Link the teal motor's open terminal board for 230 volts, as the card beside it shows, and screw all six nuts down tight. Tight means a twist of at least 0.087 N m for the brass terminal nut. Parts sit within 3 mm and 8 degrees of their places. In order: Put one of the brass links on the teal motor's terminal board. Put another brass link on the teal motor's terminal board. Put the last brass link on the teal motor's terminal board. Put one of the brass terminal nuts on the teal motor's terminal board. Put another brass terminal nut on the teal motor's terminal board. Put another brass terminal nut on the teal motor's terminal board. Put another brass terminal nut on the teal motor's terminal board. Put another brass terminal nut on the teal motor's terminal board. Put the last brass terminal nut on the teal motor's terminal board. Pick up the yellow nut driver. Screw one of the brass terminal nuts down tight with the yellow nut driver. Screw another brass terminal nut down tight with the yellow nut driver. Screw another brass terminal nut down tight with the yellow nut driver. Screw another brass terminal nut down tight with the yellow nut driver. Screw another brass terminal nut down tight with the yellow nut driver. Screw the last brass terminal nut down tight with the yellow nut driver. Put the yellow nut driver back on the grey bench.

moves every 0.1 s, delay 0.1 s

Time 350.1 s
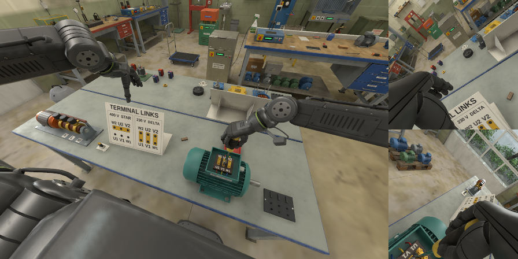C550 R540598315500600500403500523018t517523604i519552605m504557605r489547600l477550592e615535262 L450565351500600500487500401081t513510603i518411604m503410605r489410602l476412586e390522278

R498502498500547502500e493475497
R497503498500551501500e499503503
R498502500501558501500
R500501502502565501500
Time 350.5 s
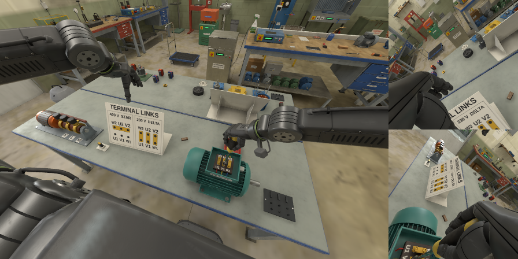C550 R539598314500600499432500574018t517523604i519552605m504557605r489546600l477550592e614524260 L450565352500600500487500401081t513510603i518411604m503410605r489410602l476412586e390522278

R500501503502567501500t498526490i498490497m500485494r501499500e471507533
R499501503502567500500e453484539
R498501502501566499500e434462539
R499502502501566499500e420450532
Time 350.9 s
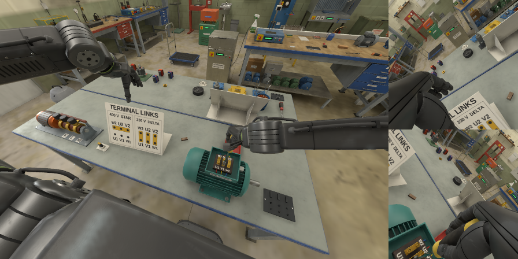C550 R538598315499600500502500600018t518523604i518552605m503556605r490547600l477550592e606527269 L450565352500600500487500401081t513510603i518411604m503410605r489410602l476412586e389522278

R501500501501563498500e415448522
R502494500501546498500e433457508
R503488499501521499500e460465495
R503488498500487500500e499478486
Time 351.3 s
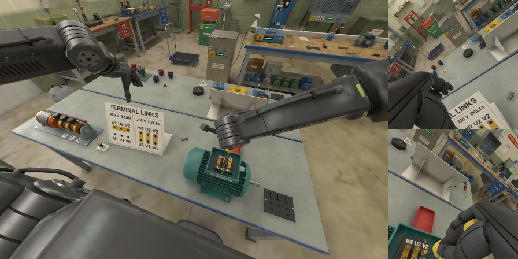C550 R539598316500600501563499578018t518523604i518552605m503556605r490547600l477550592e582511277 L450565352500600500487500401081t513510603i518411604m503410605r489410602l476412586e390522278

R503491496500459500500e533497483
R502496495500442500500e555511480
R501498495501436500500t497526490i499489496r500497499e559514475
R501498495501434500500e553511470
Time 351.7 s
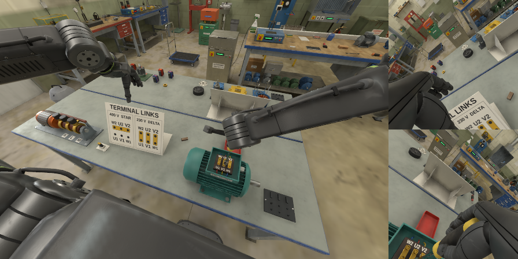C550 R539595316500600501541499591018t518523604i518553605m503556605r490547600l477550592e588507272 L450565351500600500487500401081t513510603i518411604m503410605r489410602l476412586e390521278

R500498496500435500500e549515470
R501498496500439500500e545519473
R502498496500443501500e532516480
R503498497501448501500e518509487
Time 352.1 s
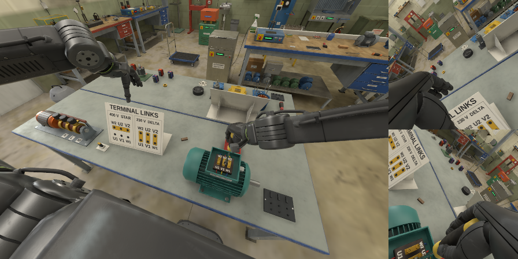C550 R539595314500600500467500594018t517523604i518552605m503556605r489546600l477550592e604511262 L450565351500600500487500401081t513510603i518411604m503410605r489410602l476412586e390522278

R503497499501454502500e519521493
R501497501501458502500e525545498
R502498500500458502500
R503499498500450501500
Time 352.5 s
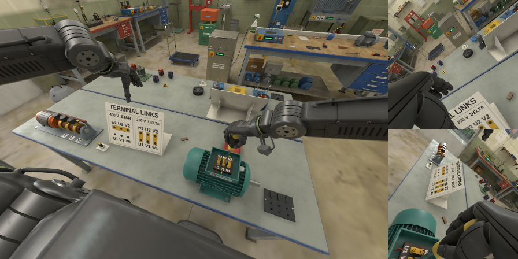C550 R539594314500600500425500566018t517523604i518552605m503556605r489546600l477550592e611519259 L450565351500600500487500401081t513510603i518411604m503410605r489410602l476412586e390522278

R504498497500442501500
R503498498500436502500t496526490e488542526
R502498498499438502500e478525530
R500498499499457502500
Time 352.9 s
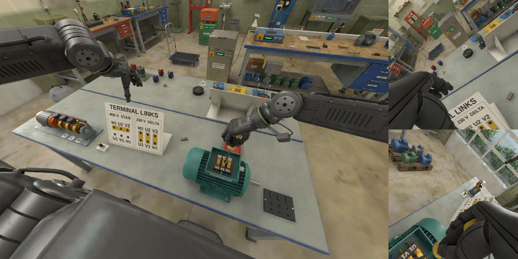C550 R540594314500600500401500512018t517523604i518552605m503556605r489546600l477550592e614537264 L450565351500600500487500401081t513510603i518411604m503410605r489410602l476412586e389522278

R499498499500478501500
R500499498500493500500
hold
hold
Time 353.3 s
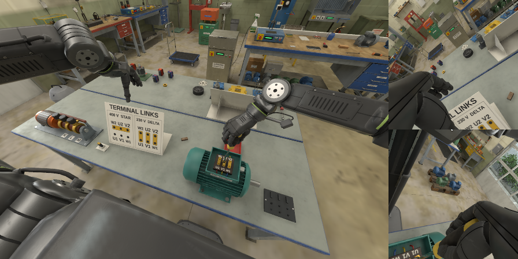C550 R540593314498600499406498466019t516523604i518552605m503556605r489547601l477550592e610540269 L450565351500600500487500401081t513510603i518411604m503410605r489410602l476412586e390522277

R502506498499500499500
R502512499499500498500
R501514499
R501510498500504499500
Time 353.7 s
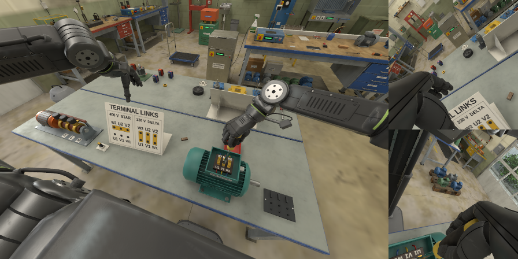C550 R540594314499600498406498465019t516523604i518552605m503556605r489547601l477550592e609541270 L450565351500600500487500401081t513510603i518411604m503410605r489410602l476412586e389522278

R500505497500522500500e510496490
R500502497500542500500e518485479
R499501497500557500500
R499501498500561500500e512462476
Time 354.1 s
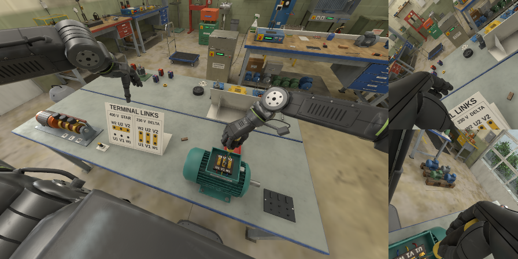C550 R541598314500600497403499478018t516523604i518552605m503556605r489547600l477550592e612540267 L450565351500600500487500401081t513510603i518411604m503410605r489410602l476412586e390522277

R498501498501554501500
R497501499501545501500e485442493
R498501499501538501500
R499501498500536501500e476456501
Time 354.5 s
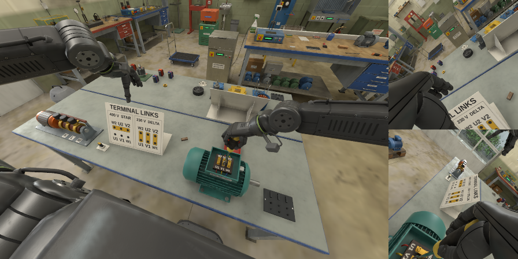C550 R539598314499600499412500548018t516523604i518552605m503556605r489546600l477550592e613525261 L450565352500600500487500401081t513510603i518411604m503410605r489410602l476412586e389522278

R499502497499538501500e498496500
R499501498500542501500
R501501501501548501500
R502501503502556500500
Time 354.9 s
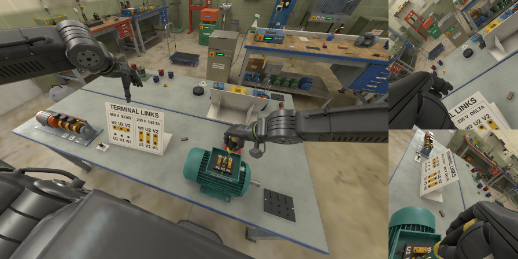C550 R539598314498600498436501577018t516523604i517552605m503556605r489546600l477550592e610518261 L450565352500600500487500401081t513510603i518411604m503410605r489410602l476412586e390522278

R500501503501561500500e476510530
R498501503501564500500i499491497m502486495e458495536
R497501502501565500500e440473535
R499501502501565499500e426463531
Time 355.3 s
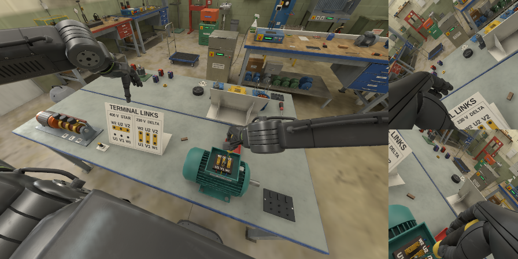C550 R539598315497600500496500600018t516523604i517552605m503556605r489547600l477550592e604522269 L450565352500600500487500401081t513510603i518411604m503410605r489410602l476412586e389522278

R501497501501556498500e436469522
R502491500501536498500
R502487499501507499500
R503489497501475500500e517491485
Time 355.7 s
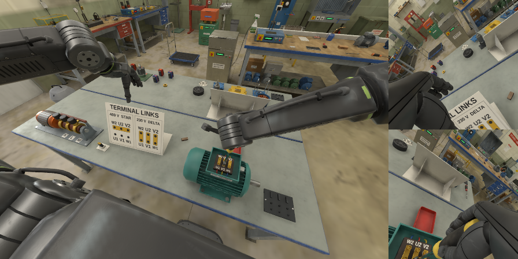C550 R539597316498600502565500576019t516522604i517552605m504557605r489547601l477550592e585513277 L450565351500600500487500401081t513510603i518411604m503410605r489410602l476412586e391521278

R502494495500452500500e535494477
R501497494500440500500e544499471
R500497494500436500500e546503469
R500498495500435500500t499527489m500486495r501496498
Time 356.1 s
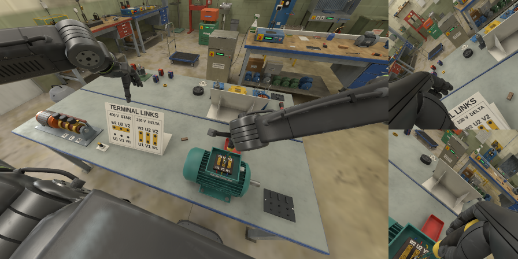C550 R539595315498600501530500596019t515522604i517552605m504557605r489547601l477550592e593510270 L450565351500600500487500401081t513510603i518411604m503410605r489410602l476412586e390521278

R501498496500438500500e540512472
R502498496501445501500e532516478
R503498497501452502500e520509485
R503498498501456501500e515512492
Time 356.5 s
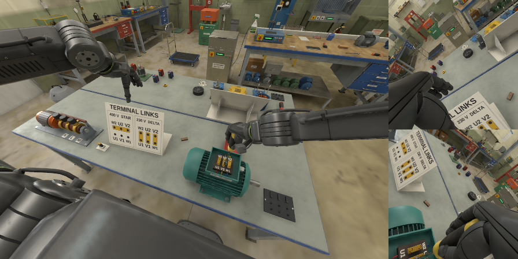C550 R539595314499600499466501594019t516523604i517552605m504557606r489547601l477550592e607513261 L450565352500600500487500401081t513510603i518411604m503410605r489410602l476412586e390522278

R502497499501458501500e519529497
R501497499501458501500
R502498499500455502500
R504499498499447501500
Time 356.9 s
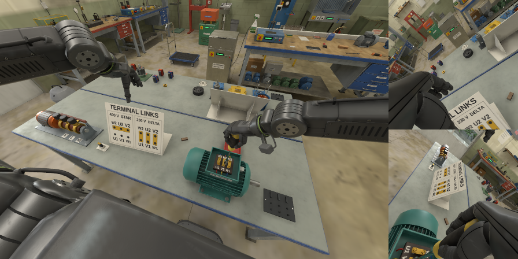C550 R539594314499600499423500564019t516523604i517552605m504557606r489547601l477550592e613521259 L450565351500600500487500401081t513510603i518411604m503410605r489410602l476412586e390522278

R504499498499440501500e496547521
R503498498500436501500e483536529
R501497499500443502500
R500498499500462502500t500526490m501485494
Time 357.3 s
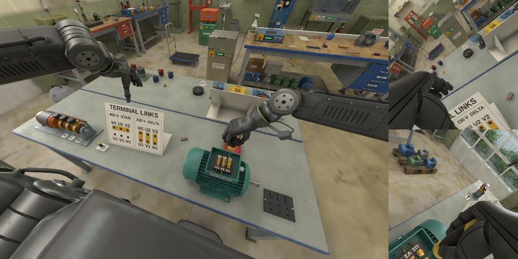C550 R540594314500600497400501507019t516523604i517552605m504557606r489547601l477550592e613537265 L450565351500600500487500401081t513510603i518411604m503410605r489410602l476412586e389522278

R500499498
hold
hold
hold
